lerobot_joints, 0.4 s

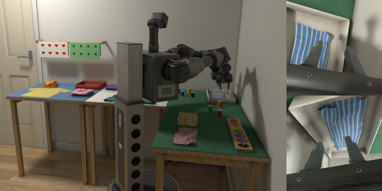R joints 102 -9 -117 49 -46 16 107, 722 73 874, 37 33 -87, -78 62 -10, 46. L joints 100 6 -123 39 -51 8 6, 825 215 874, 54 4 -84, 68 -61 41, 47. Torso joints 605. Base. Camera -752 -1472 1332, 43 87 -25, 90 -44 1
{"right_j1.pos": 101.9, "right_j2.pos": -8.9, "right_j3.pos": -117.1, "right_j4.pos": 48.9, "right_j5.pos": -46.0, "right_j6.pos": 15.9, "right_j7.pos": 106.7, "right_grip.pos": 42, "left_j1.pos": 99.9, "left_j2.pos": 6.3, "left_j3.pos": -123.1, "left_j4.pos": 39.2, "left_j5.pos": -50.9, "left_j6.pos": 8.2, "left_j7.pos": 5.7, "left_grip.pos": 43, "t1.pos": 605.2, "forward.pos": 0.0, "left.pos": 0.0, "turn_left.pos": 0.0}

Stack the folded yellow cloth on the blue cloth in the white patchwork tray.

{"right_j1.pos": 104.0, "right_j2.pos": -9.7, "right_j3.pos": -115.7, "right_j4.pos": 49.8, "right_j5.pos": -48.6, "right_j6.pos": 17.6, "right_j7.pos": 107.5, "right_grip.pos": 45, "left_j1.pos": 102.6, "left_j2.pos": 7.7, "left_j3.pos": -122.8, "left_j4.pos": 42.3, "left_j5.pos": -54.6, "left_j6.pos": 9.0, "left_j7.pos": 5.4, "left_grip.pos": 46, "t1.pos": 605.2, "forward.pos": 0.0, "left.pos": 0.0, "turn_left.pos": 0.0}
